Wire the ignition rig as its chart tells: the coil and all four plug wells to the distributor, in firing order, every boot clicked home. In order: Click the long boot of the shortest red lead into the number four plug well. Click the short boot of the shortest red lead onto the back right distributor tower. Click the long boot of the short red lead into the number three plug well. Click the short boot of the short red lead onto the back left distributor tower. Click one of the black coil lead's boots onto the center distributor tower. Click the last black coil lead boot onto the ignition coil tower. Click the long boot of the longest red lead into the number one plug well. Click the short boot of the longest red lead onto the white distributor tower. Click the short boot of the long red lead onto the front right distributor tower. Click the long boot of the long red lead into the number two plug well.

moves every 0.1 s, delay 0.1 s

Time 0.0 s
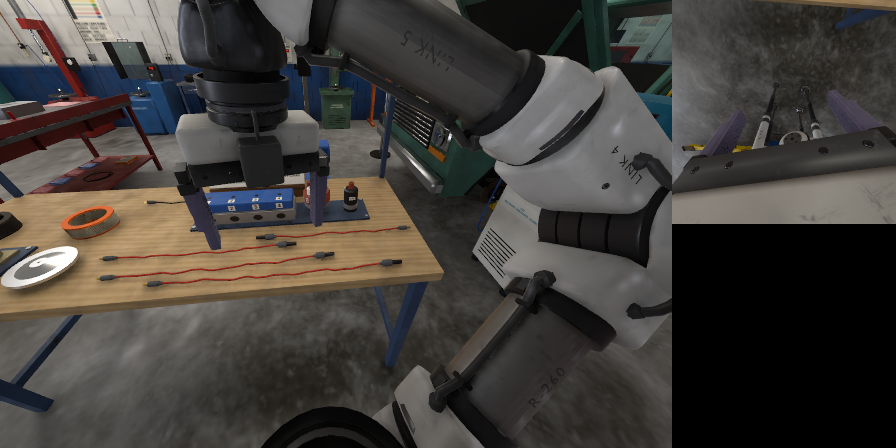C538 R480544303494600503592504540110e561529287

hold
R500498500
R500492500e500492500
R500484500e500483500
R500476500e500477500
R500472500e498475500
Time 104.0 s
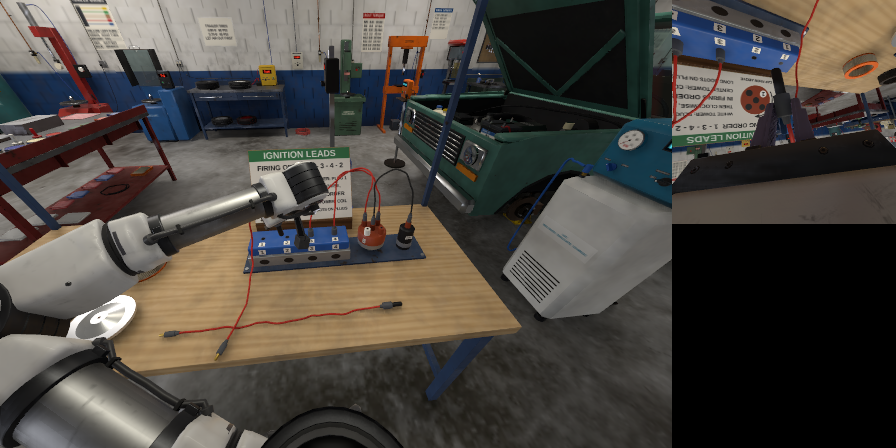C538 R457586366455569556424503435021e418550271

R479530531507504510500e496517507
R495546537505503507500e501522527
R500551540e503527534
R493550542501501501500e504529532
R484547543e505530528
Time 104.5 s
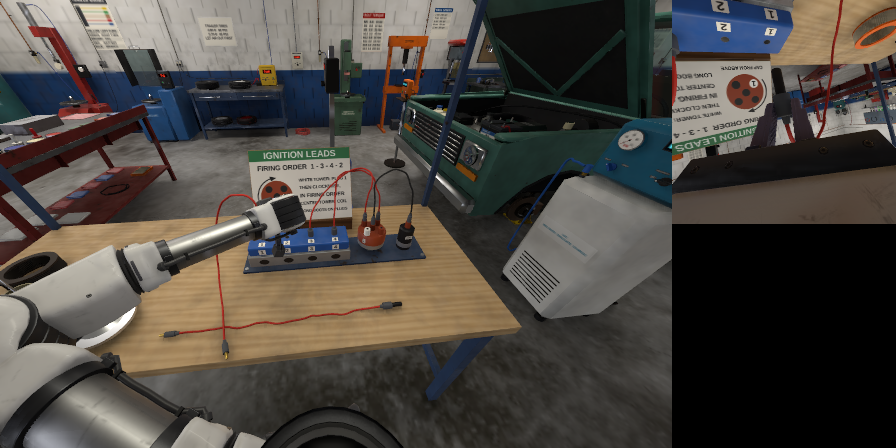C538 R445600381449556565420497440021e417560274

R478541541e505525522
R477535537e506523520
R479527531e505517515
R484521524
R492512514
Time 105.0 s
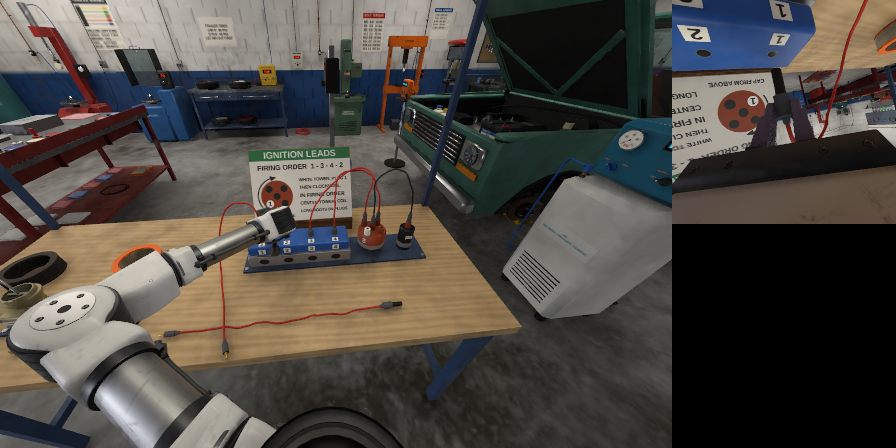C538 R434618401448555566420497440021e419571285

hold
hold
hold
R501501500
hold
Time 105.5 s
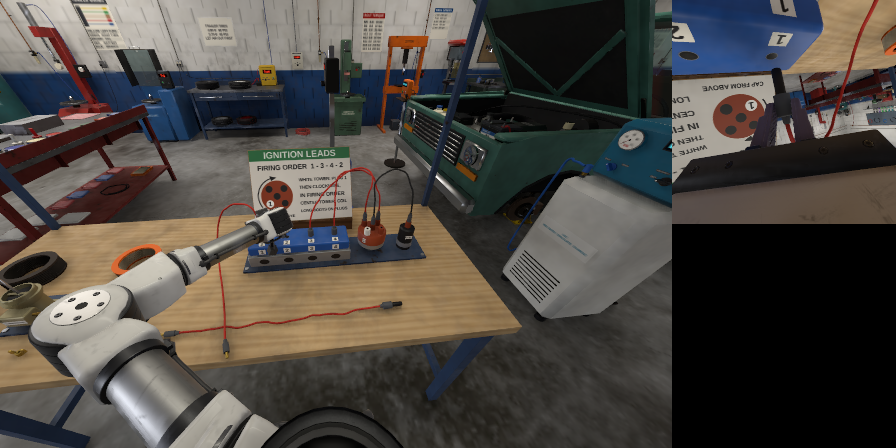C538 R431621404449555566420497440021e420573287

R501501500
hold
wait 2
R500507500
R500514501
R500516501
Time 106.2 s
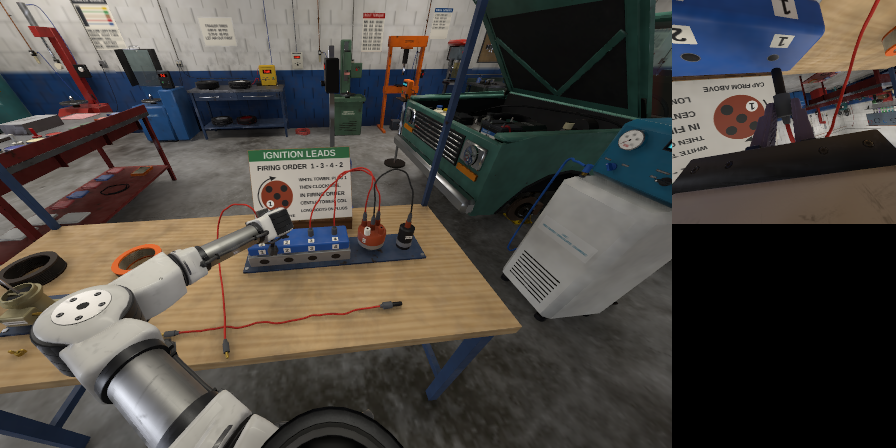C538 R432622404449555566420497440021e420574287

R500513500
R500513500
R500517501e501508502
R500518501e500507501
R500522501e501509503
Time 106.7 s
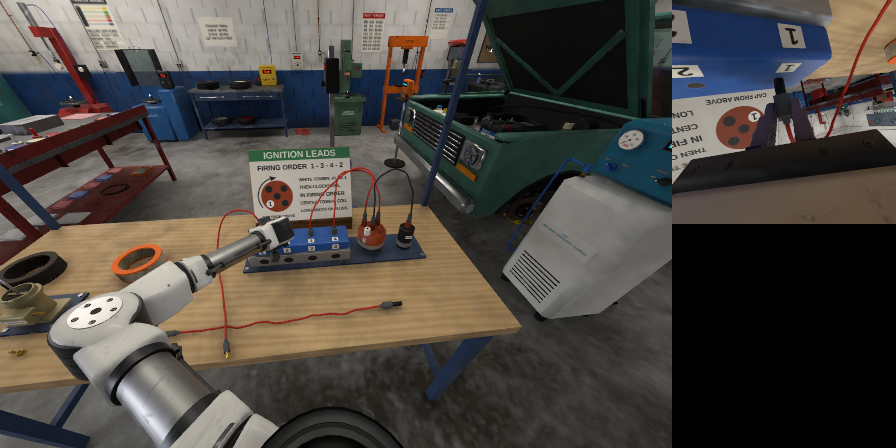C538 R432629405449555566420497440020e420578288

R499523501
R498526503
R498519503
hold
hold
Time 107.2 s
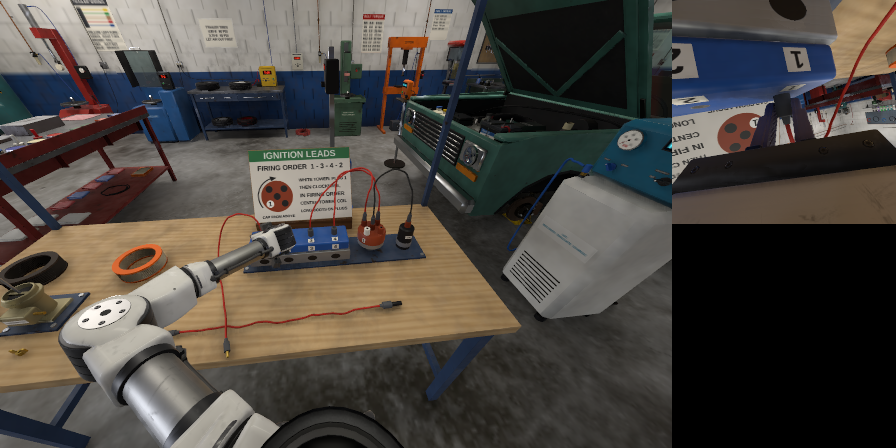C538 R431634405448553567420498440020e420582289

hold
R499510502
R500505501
R500502501
R500499501
hold
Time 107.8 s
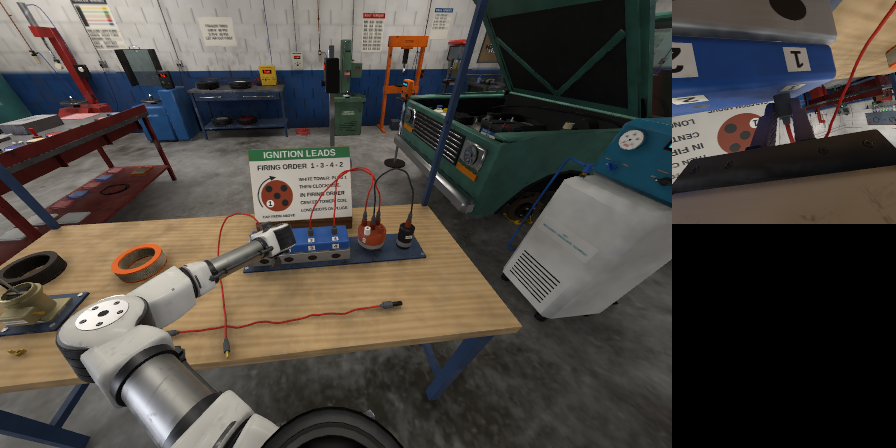C538 R432634404449554566420498440020e420581288

hold
R500500501
R500502501500500500515
hold
hold
hold
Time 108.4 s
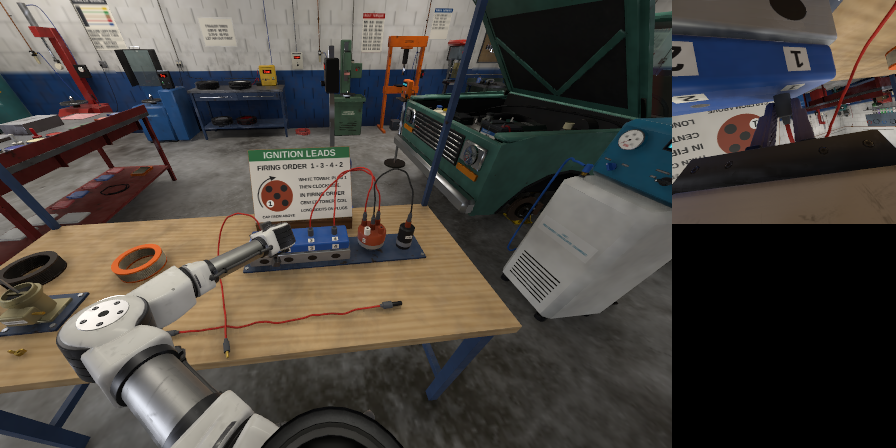C538 R432634404449555566420498440020e420582288

hold
hold
hold
hold
hold
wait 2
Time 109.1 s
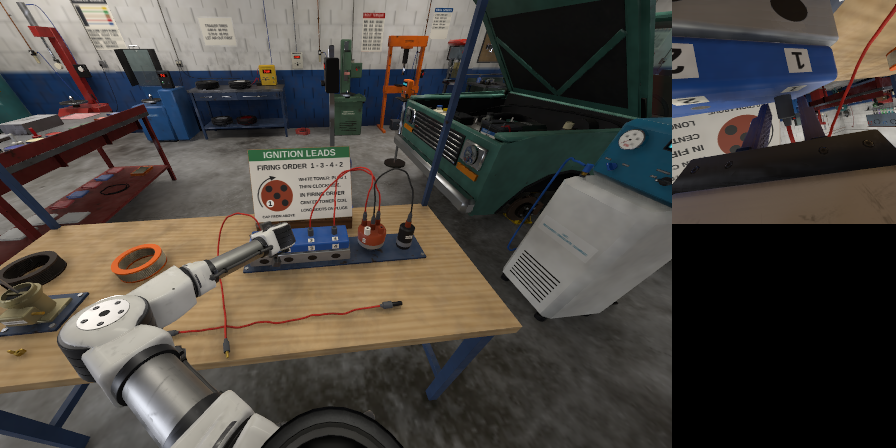C538 R432634404449555566420498440035e420582288

R499499500
hold
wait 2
R508491489e497491495
R517481477
R525471466e493480485
